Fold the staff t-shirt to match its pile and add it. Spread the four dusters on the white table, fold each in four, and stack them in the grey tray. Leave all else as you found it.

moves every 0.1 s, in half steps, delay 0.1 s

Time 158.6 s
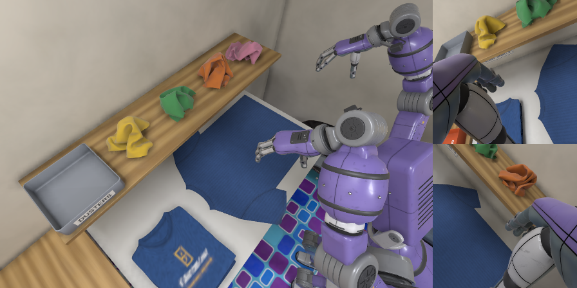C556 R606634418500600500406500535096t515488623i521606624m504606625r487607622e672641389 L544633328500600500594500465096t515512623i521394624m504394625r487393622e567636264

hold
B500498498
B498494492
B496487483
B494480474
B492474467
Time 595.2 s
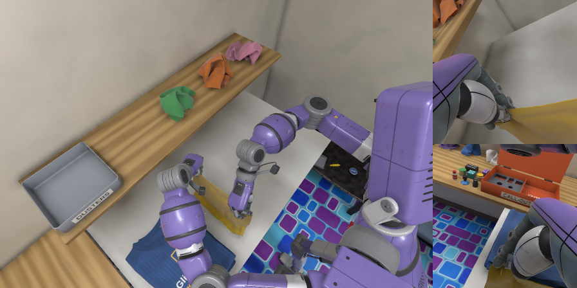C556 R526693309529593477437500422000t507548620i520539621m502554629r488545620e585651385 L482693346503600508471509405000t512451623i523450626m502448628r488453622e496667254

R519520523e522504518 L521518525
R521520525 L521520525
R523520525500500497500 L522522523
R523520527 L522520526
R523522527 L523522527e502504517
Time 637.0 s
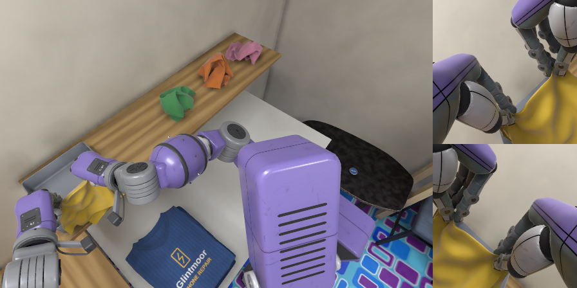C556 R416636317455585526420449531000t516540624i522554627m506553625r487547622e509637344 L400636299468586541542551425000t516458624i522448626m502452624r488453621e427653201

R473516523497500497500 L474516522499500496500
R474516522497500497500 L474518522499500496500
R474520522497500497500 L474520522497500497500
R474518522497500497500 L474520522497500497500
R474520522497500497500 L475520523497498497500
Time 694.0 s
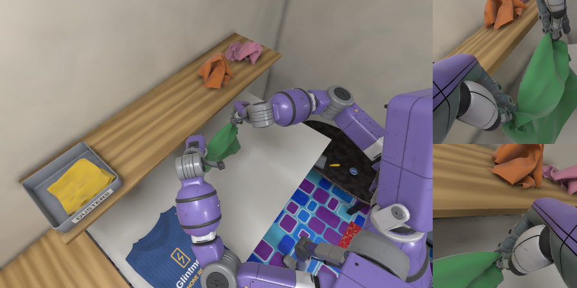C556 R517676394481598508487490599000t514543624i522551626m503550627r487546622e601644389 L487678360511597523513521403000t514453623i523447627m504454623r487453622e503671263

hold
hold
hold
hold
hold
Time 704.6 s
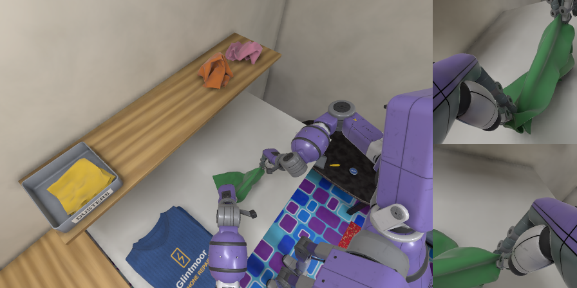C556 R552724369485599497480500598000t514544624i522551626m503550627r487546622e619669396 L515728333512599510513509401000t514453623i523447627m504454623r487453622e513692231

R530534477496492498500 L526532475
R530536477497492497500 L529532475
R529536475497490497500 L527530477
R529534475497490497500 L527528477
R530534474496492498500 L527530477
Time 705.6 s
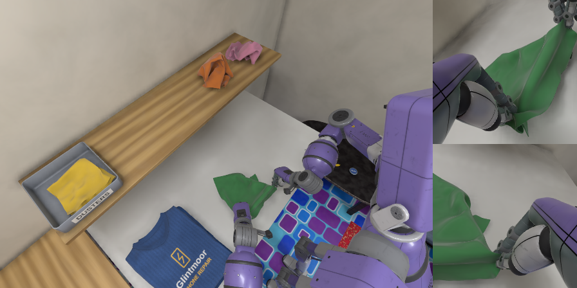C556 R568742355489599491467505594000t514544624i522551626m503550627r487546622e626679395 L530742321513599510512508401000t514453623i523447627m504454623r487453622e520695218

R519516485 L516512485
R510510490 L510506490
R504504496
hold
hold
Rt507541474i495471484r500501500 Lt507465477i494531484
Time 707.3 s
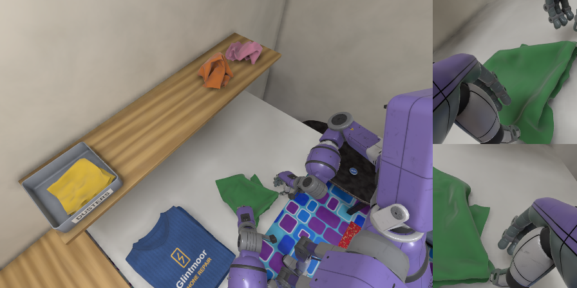C556 R571744352489599491468505594029t515525624i521569625m504569626r487569622e627683393 L533745318513599510512508401029t515475624i521431625m504431625r487431622e522696215

R499496501 L499498499
R499496501 L499496499
R500496500 L500494500
R503496500 L500494500
R501494501 L499494499
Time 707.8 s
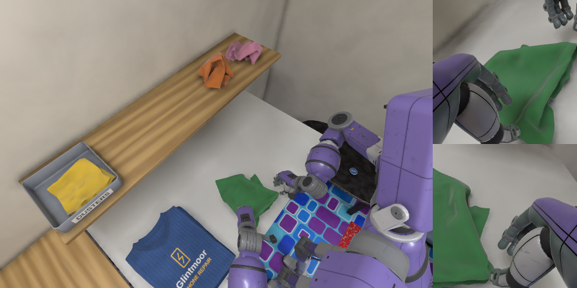C556 R571744353489599491468505594028t515525624i521568625m504568626r487569622e627682393 L533744318513599510512508401028t515475624i521431626m504431625r487431622e521695215

R501490501 L499492499
R501488501e498488504 L499488499
R501484501 L499484499
R503482503 L497482497
R503480503 L497480497
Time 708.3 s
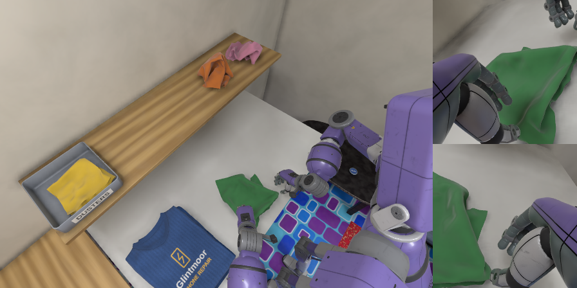C556 R571741353489599491468505594028t515525624i521568625m504568626r487569622e627680394 L532741318513599510512508401028t515475624i521431626m504431625r487431622e521694214

R501480504 L497480497
R501486501 L499486499
hold
L500500500
hold
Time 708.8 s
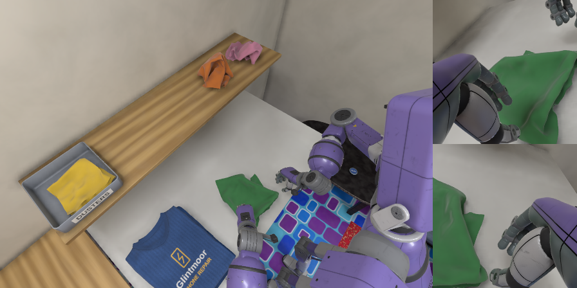C556 R572737353489599491468505594028t515525624i521568625m504568626r487569622e628678395 L532737317513599510512508401028t515475624i521431626m504431625r487431622e520692214

R499500501 L499500501
R494500508501496499500 L487494512499498501500
R488500517503490497500 L471486528494496503500
R481500529506484497500 L454482547493494504500
R477498533507482496500 L443482562491492505500
R475498535507480496500e505472509 L440488568490492507500
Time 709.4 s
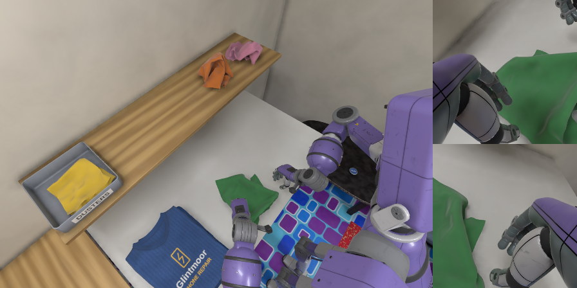C556 R569737358491599493460503592028t515525624i521568625m504568626r487569622e629676396 L525735324510599506515505401028t515475624i521431626m504431625r487431622e517694220

R475500532507480496500e504474507 L442492569490490507500
R475506529506484497500e506482506 L444502569494490506500
R477510528503488500500e506490503 L446510571498490504500
R478518526500490500500 L449524571500490503500
R480524525501492499500 L454530571500490503500
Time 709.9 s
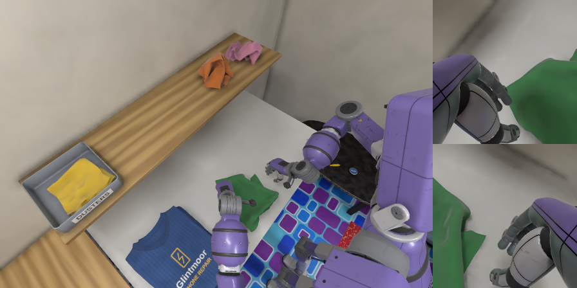C556 R563739366495600497448500585028t515525624i521568625m504568626r487569622e630671397 L510735342506600501523500403028t515475624i521431626m504431625r487431622e514697242

R483524519501492499500 L463530560500492503500
R487520512 L473524545e505500543
R494512506 L485514522e501498518
L496504507501498501500e500498506
L500504500501498501500
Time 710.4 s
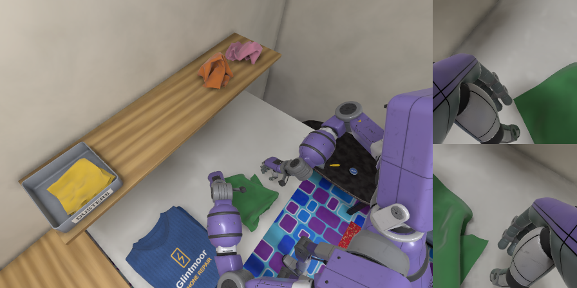C556 R560743369496600497444500583028t515525624i521568625m504568626r487569622e631672397 L503741353505600501528499404028t515475624i521431626m504431625r487431622e515698255

R500498500 L500500500
hold
R499500501500498500500 L501502501
R486506505500494500500 L500510514
R472514508500492500500 L499522531500502500500
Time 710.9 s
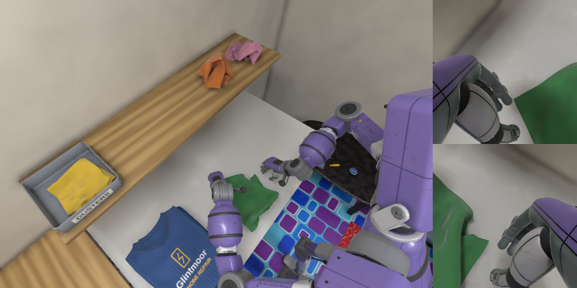C556 R559743369496600497443500582028t515525624i521568625m504568626r487569622e631672397 L503741354505600502528500404028t515475624i521431626m504431625r487431622e515699255

R459524512500486500500 L499534548500504500500
R452530513500482500500 L500542555500506500500
R459532512501480501500 L500540550500506500500
R469530508501482501500e485504495 L501536535
R483530505e489504497 L501534521501502501500
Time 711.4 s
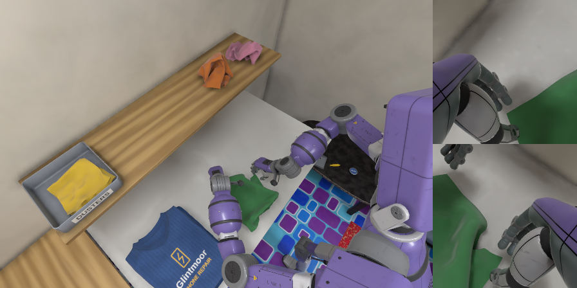C556 R549750372496600497432500573028t515525624i521568625m504568626r487569622e626674396 L503750365505600501524499403028t515475624i521431626m504431625r487431622e518700267

R489526503499496501500 L501530513
R496522501 L500522506
R499514501 L500512503
R500508500 L500508500
L500504500
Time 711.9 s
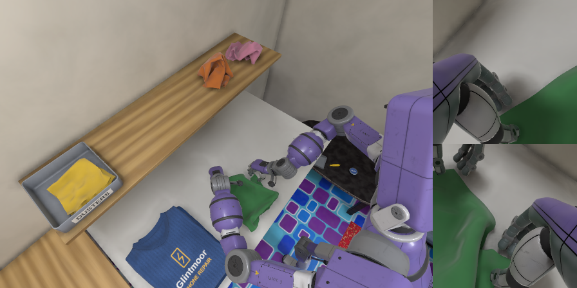C556 R547756373496600496430500571028t515525624i521568625m504568626r487569622e624675395 L503756368505600501524500403028t515475624i521431626m504431625r487431622e521701271

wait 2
R500502500 L500500500
R500504500 L500504500
R500506500 L500508500
R500508500 L500510500
R500508500 L500508500
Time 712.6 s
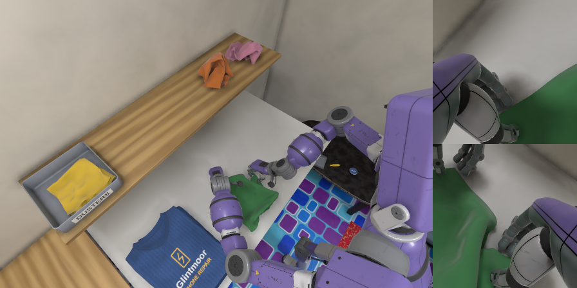C556 R547757373496600496430500571028t515525624i521568625m504568626r487569622e624676395 L503757368505600501524500403028t515475624i521431626m504431625r487431622e521702271

R500508500 L501508499
R500508500 L501510499
R499508499
L500510500
R500508500m500501500
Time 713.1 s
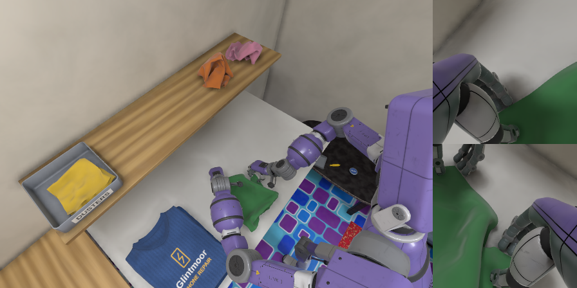C556 R547758373496600496430500571028t515525624i521568625m504568625r487569622e624677395 L503758368504600502524500403028t515475624i521431626m504432625r487431622e522702271

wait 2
R500506500
Rm500501501 Lm501500501
hold
Rt500501501
Lt501499501
Rt500505500i500496500m500496500r500495500 Lt500495500i500506500m500505500r500506500
Rt500507500m500495500
Ri500496500m500495500r500495500 Lt500493500i500507500m499506500r500506500
Rt500506499i500495500m500495500r500494500 Li500507500m499505500r500506500
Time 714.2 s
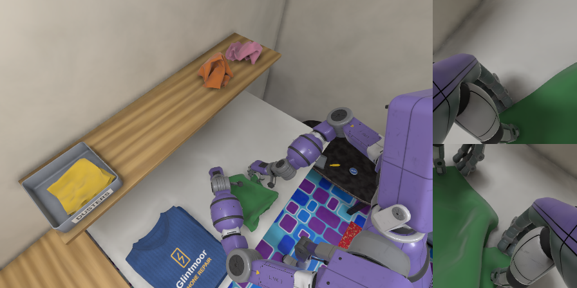C556 R547758373496600496430500571023t515527625i521566625m504565625r487566622e624677395 L503757368504600501524500403023t514474625i521436626m505436625r487435622e522702271

Rt500507499m500495500 Lt501494500i500507500m500505500r500506500
Ri500495500m500495500r500494500 L499510499t501493499i500507499m500506499r500506500
Ri500495500m500495500r500494500 Lt501498499i500507499m500505500r500506500
Rt500504500i500495500m500495500r500494500 L500508500i500506499m500505500r500506500
Rt500504500i500495500m500495500r500494500 L500508500i500505500m500505500r500506499
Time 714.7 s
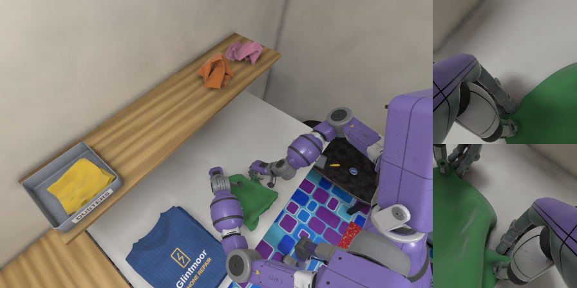C556 R547758373496600496430500571009t515534624i521559625m504558625r487557622e624677395 L503757368505600501524500403009t515469625i521446625m504444625r487444622e521702271

Rt500504500i500495500m500495500r500494500 Li499505500m500505500r500506499
Rt500505500i500494500m500495500r500494500 Li499505499m500505500r500505500
Rt500501500i500493499m500495500r500495499 L500510497m500505500
Ri500492498m500494500 Lt501491498i500504498m500501499
Rt501512496i499491497m500497498 Lt503474491i499513494m501505497
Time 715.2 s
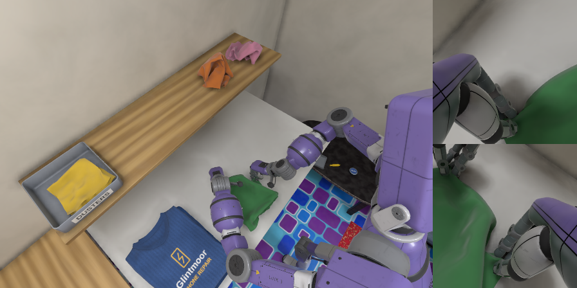C556 R547757373496600496430500571003t515535625i522554627m504552626r487548622e624677395 L503758368504600502524501403002t515469624i521453624m504452625r487452622e522702271

Rt503529489i498483493m501493496 L500510500t505460481i497521489m501509494
Rt506543478i497476488m501490493 Lt506458478i497524487m501511494
Rt507545474i495474486m501487493 Lt507458477i498525486
Rm502488493 Lt506457477m501510495
Rt507541475i496474486 Lt506456476m501510495
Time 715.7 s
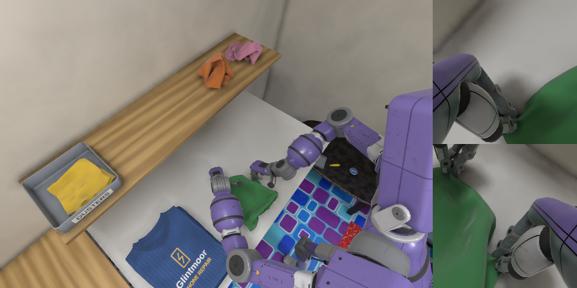C556 R547758373496600496430500571000t514540624i522551626m503549625r487547621e624677395 L503758368505600502524500403000t515466624i521454624m505455623r487453622e522702271

hold
R501508501 Lm501510494
Rt508541475
Lt506456476
hold
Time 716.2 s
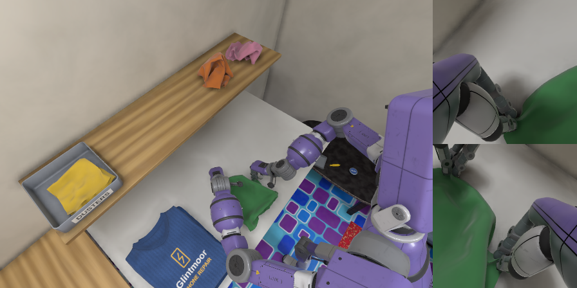C556 R547758373496600496430500571000t513541624i521551626m502549625r487547621e624677394 L503758368505600502524500403000t515466624i521453624m504456623r487453622e522702271

Rt508542474i496472485m503487493
Lm501510494
Rt508542475
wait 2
Rm500486492
Rt507543474
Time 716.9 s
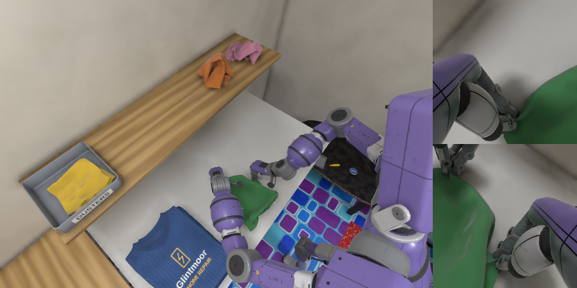C556 R547758373496600496430500571000t514541624i522550626m505549625r487547621e624677395 L503758368505600502524500403000t515465624i521453625m504456623r487453622e522702271

R500506500
hold
hold
hold
hold
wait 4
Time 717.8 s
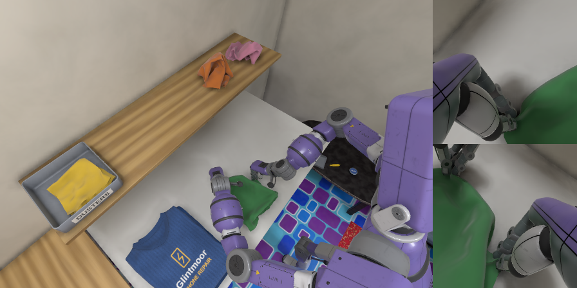C556 R547758373496600496430500571000t514542624i522550626m505550625r487547621e624677395 L503758368505600502524500403000t515465624i521453625m504456623r487453622e522702271

hold
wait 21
R501496501 L499498499
R503486503 L497486497499500499500
R501470507 L496470496
R500456508501500499500 L494456494500496500500
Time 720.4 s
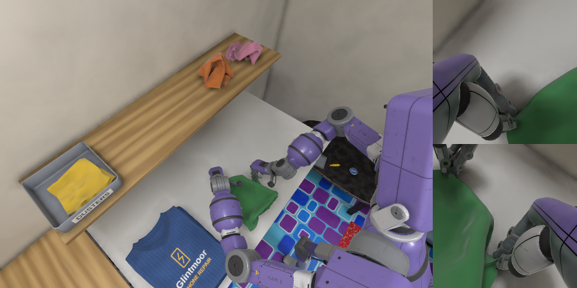C556 R547756373496600496430500571000t514542624i522550626m505550625r487547621e624676395 L503756367505600501524500403000t515465624i521452625m504456623r487453622e521702271

R497452511 L492454491500492500500
R494454517e504468510 L490454490500490500500
R491456522e503466509 L489456488499490499500
R488460522 L489460488499490499500
R491474514 L493474493
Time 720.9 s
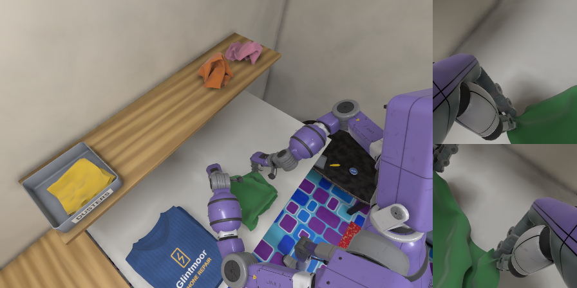C556 R546744377496600497430500571000t514542624i522550626m505550626r487547621e626669397 L501744365505600501531500405000t515465624i521452625m504456623r487453622e518699268

R497492506 L499492496500498500500
hold
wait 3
L501502501
hold
hold
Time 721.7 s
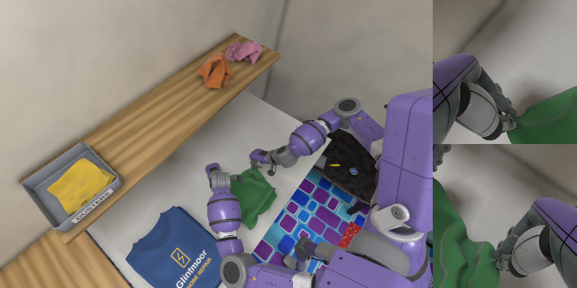C556 R545741379497600497430500571000t514542624i522550626m505550626r487547621e626667398 L500742364505600501533500406000t515465624i521452625m504456623r487453622e517698267

R500500500 L500502500
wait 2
R488476514501498501500 L490476490501492501500
R477452525503496503500 L481452480504484502500
R471438530504496504500 L477438475506482503500
R472438529504494504500 L478438477506482503500
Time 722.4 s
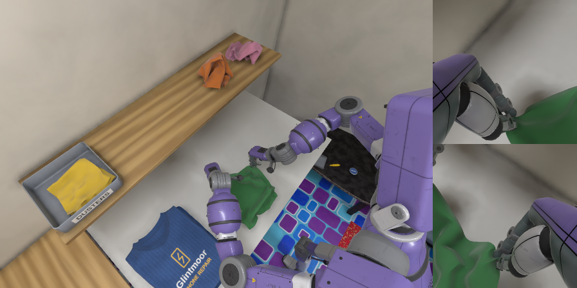C556 R543737381496600497429499570000t514542624i522550626m505550626r487547621e627665398 L498737363504600503538501407000t515465624i521452625m504456623r487453622e516698265

R474438530503494506500e501462504 L479436481506482503500
R475438529503494506500 L481436483506482503500
R474436525504494504500 L481436483504482504500
R474436522504494504500 L483436485504482504500
R474436522504496504500 L485436490503484503500e486476500
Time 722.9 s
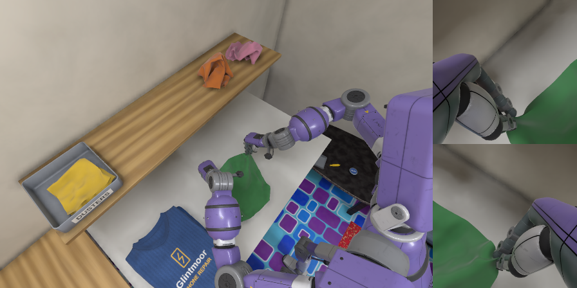C556 R536721389491600500426493567000t514542624i522550626m505550625r487547621e627656399 L493721358501600509552507415000t515465624i521452625m504456623r487453622e512694260

R475436523504496504500 L485438493503486503500e484474501
R475436521504496504500 L485436493504486504500
R475436521504496504500 L486436494504488504500
R478432521504496504500e494468497 L486432497503488503500
R478434521503496506500e497466497 L487434498504488502500
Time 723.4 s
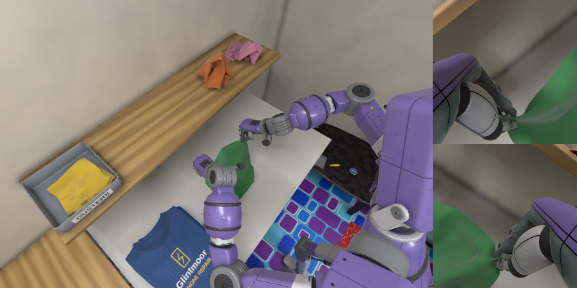C556 R529704395488599503424488564000t514542624i522550626m505550625r487547621e626649399 L489704355496599513563512423000t515465624i521452625m504456623r487453622e509688261

R480434519503498506500 L487434498506486503500
R478434518504498504500 L489436500504486504500
R483442514504498504500 L490442501503490503500
R488460511503498503500 L493460501501494501500
R494480506 L496480501
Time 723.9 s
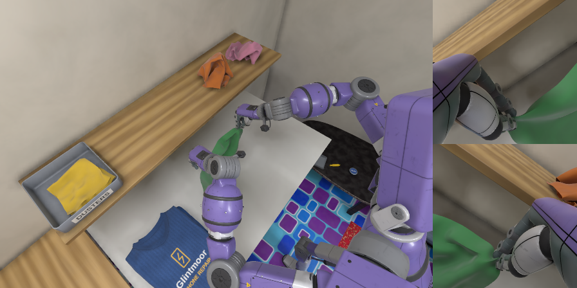C556 R524687399484598506423483561000t514542624i522550626m505550625r487547621e625642398 L486687355492598516570517431000t515464624i521452625m504456623r487453622e507681265

R499492501 L499492501
hold
hold
hold
L500502500500498500500
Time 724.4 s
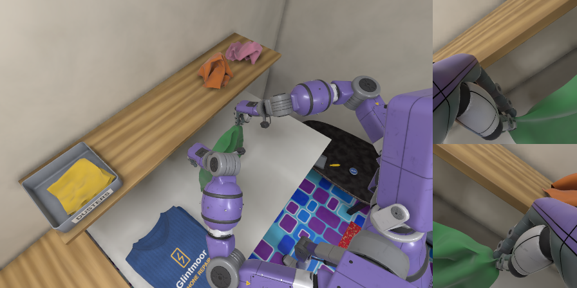C556 R523684400483598506423483561000t514542624i522550626m505550625r487547621e625641398 L485684356491598516571517432000t515465624i521452625m504456623r487453622e506680266

hold
hold
R501500501 L499500499
R503500503 L497500497
R504500504 L496500496
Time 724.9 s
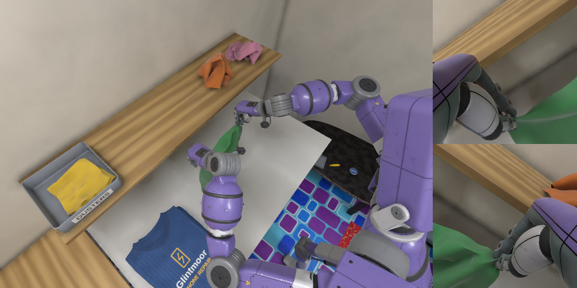C556 R523684400483598507423483561000t514542624i522550626m505550625r487547621e625641398 L485685356491598516572517432000t515464624i521452625m504456623r487453622e506680266

R504500504 L494500494
R504500507 L496500493
R504500507 L496500493
R506500506 L496500496
R506500506 L494498494
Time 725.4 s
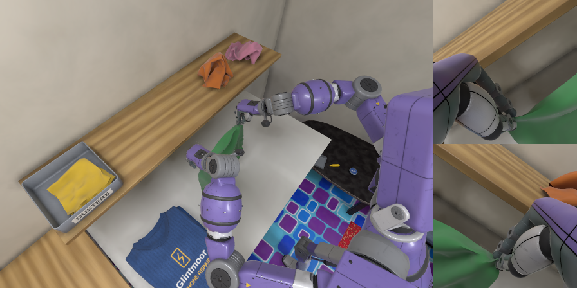C556 R524684402483598506423483561000t514542624i522550626m505550625r487547621e626642398 L484685354491598516572517432000t515464624i521452625m504456623r487453622e506680265

R506500506 L494498494
R504500504 L494500494
R504500504 L496500496
R503500506 L494500494
R503500506
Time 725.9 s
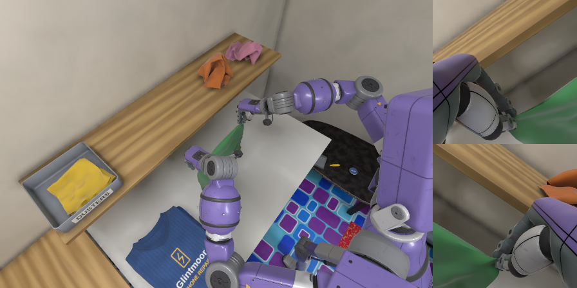C556 R525684403483598506423483561000t514542624i522550626m505550625r487547621e628642399 L483685353491598516572517432000t515464624i521452625m504456623r487453622e506680264

hold
hold
hold
hold
hold
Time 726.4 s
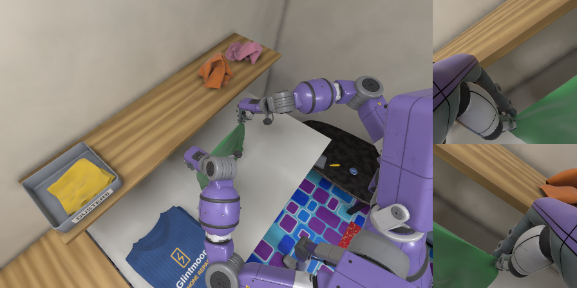C556 R526684403483598506423483561000t514542624i522551626m505550626r487547621e628642399 L482685352491598516572517432000t515464624i521452625m504456623r487453622e506680263

hold
hold
hold
hold
hold
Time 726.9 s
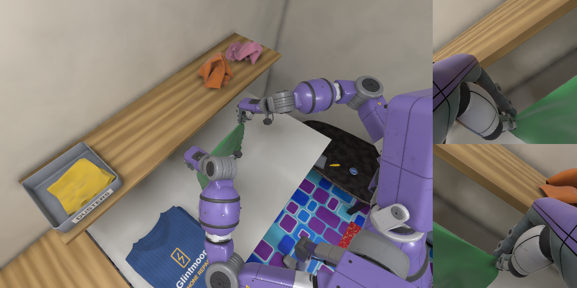C556 R526684403483598506423483561000t514542624i522551626m505550626r487547621e628642399 L482685352491598516572517432000t515464624i521452625m504456623r487453622e506680263

hold
hold
hold
hold
hold
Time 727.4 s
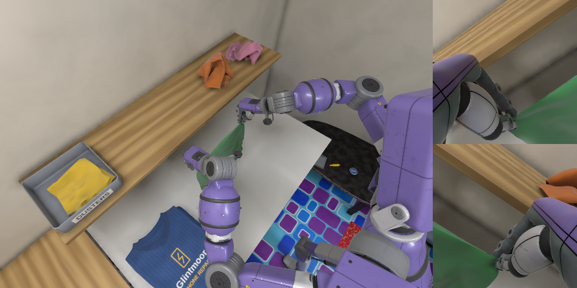C556 R526684403483598506423483561000t514542624i522551626m505550626r487547621e628642399 L482685352491598516572517432000t515464624i521452625m504456623r487453622e506680263

hold
hold
hold
hold
hold
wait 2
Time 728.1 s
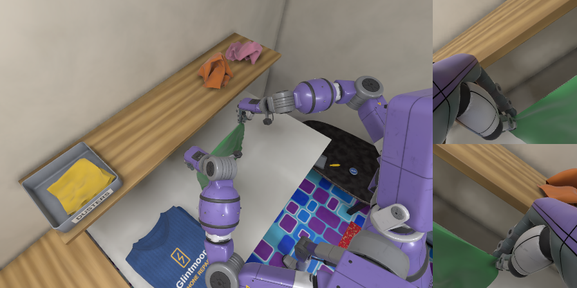C556 R526685403483598506423483561000t514542624i522551626m505550626r487547621e628642399 L482685352491598516572517432000t515464624i521452625m504456623r487453622e506680263

hold
hold
R494506506504500504500 L493506504504500504500
R488514508508500509500 L487514510507500510500
R486526508511498514500 L487526512512500516500
R487530507514498517500e506522503 L488530511515500516500
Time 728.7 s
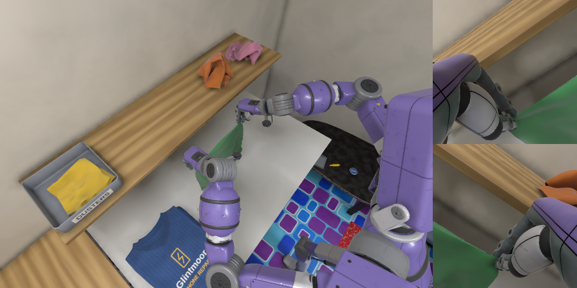C556 R524686404479597510423478560000t514542624i522551626m505550626r487547621e628643399 L481686354487597519571522433000t515464624i521452625m504456623r487453622e506681263

R497536500511498514500 L497534503512502513500
R509532492505500509500 L507532493508502509500
R522534482 L523534481503500503500
R530530474499500499500 L533532474499500499500e504514469
R535530470496498493500 L535530470494500494500
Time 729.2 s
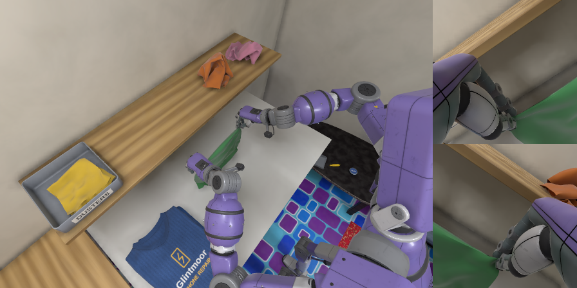C556 R525695403471594515425468558000t514542624i522550626m505550626r487547621e631649400 L482694353480594526568533435000t515464624i521451625m504456623r487453622e509689256

R535530470495498491500 L533530471492502491500
R532528473493498490500 L530526474492502491500
R533528474493498490500e514498500 L532526473492502491500
R532526473495498491500 L532526473492502491500
R530526474493498493500 L532526473493502493500
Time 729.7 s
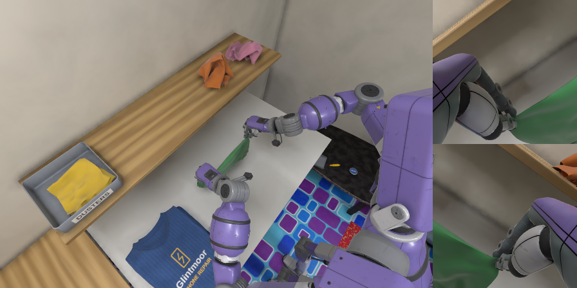C556 R534702395478597510422476558000t514542624i522551626m505550626r487547621e635651400 L491702345486597520569524432000t515464624i521451625m504456623r487453622e510691250

R530532474494498494500 L530532474494502494500
R529530475497496494500 L529530475496504496500
R532532475497496494500 L529532475496504496500
R530532477496496496500 L529532475496504496500
R529534475496496496500 L529534475
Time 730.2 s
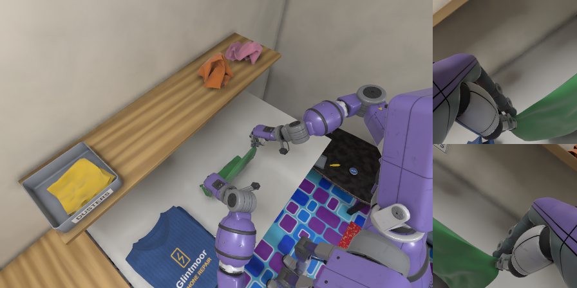C556 R542710388483598506420482557000t514542624i522551626m505550626r487547621e639653400 L499710338491598517568518429000t515464624i521451625m504456624r487453622e512694243

R529534475 L529534475497502497500
R527534477499498496500e511508500 L528534474494504497500
R529536475497496494500e511508500 L526536475494504497500
R527536477496496496500e510510499 L527536477496504496500
R527536477497496497500 L527536477
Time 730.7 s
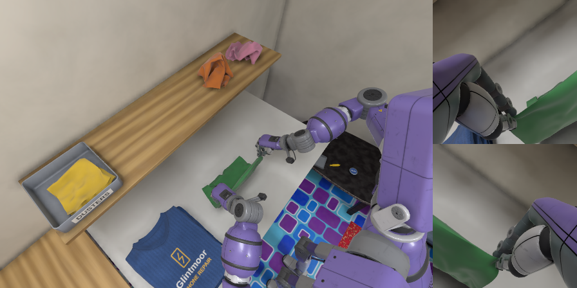C556 R550719382486599503418487555000t514542624i522551626m505550626r487547621e643657400 L506719332494599513567514427000t515464624i521451625m504456624r487453622e515697236

R527534477497496497500 L527534477497502497500
R529536475 L529536475497504497500
R529536475499496499500 L528536474499504499500
R530536477501496501500 L528536474501504501500
R530534477504496504500 L529536475503504503500e517502462
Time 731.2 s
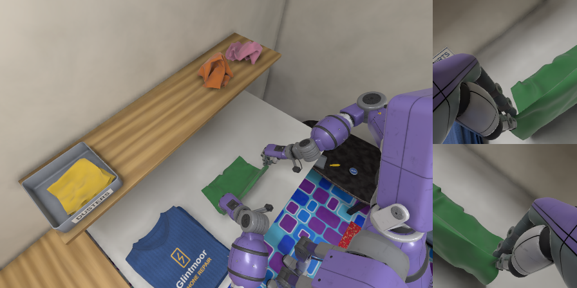C556 R557728376487599501416489553000t514542624i522551626m505550626r487547621e646661400 L514728325496599512565512425000t515464624i521451625m504456624r487453622e518699229

R530536477503496506500 L529536475504504504500e517500462
R529536475501496504500 L527536477504504504500
R527538477501496504500 L527536477504504504500
R527536477504496504500 L526536475506504503500
R530538477504496504500 L528538474506504503500
